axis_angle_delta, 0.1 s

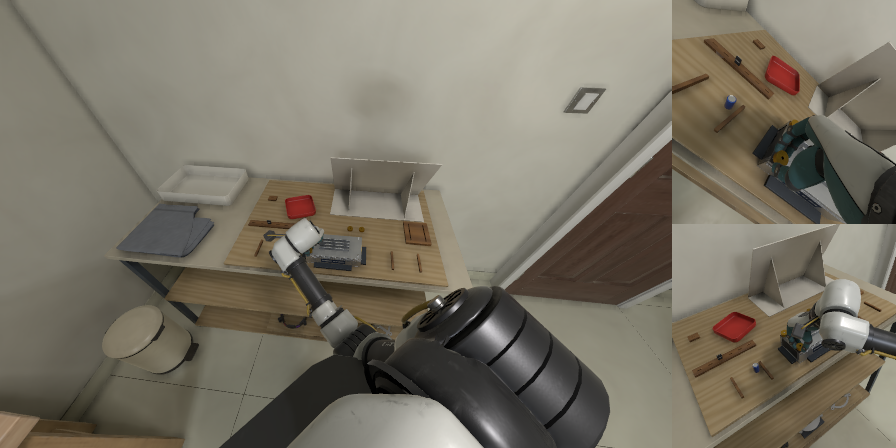R 500 -289 80, -1 0 -100, 77 -64 -1, 14, tips 17 33 124, 25 61 125, 5 63 125, -9 40 60, -21 40 54. Base. Head -39 45. Camera 57 -53 719, 54 -44 -72, -63 -78 0

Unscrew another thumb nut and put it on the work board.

position: 0.0 -0.2 0.0; rotation: 0.00 -0.02 1.00 27.7; gripper: 0.0; thumb: -0.1 2.2 -0.8; index: -0.3 -1.0 -0.4; middle: 0.1 -1.2 -0.5; ring: -0.1 0.1 -0.2; little: 0.0 0.1 -0.2
base: 0.0 0.0 0.0
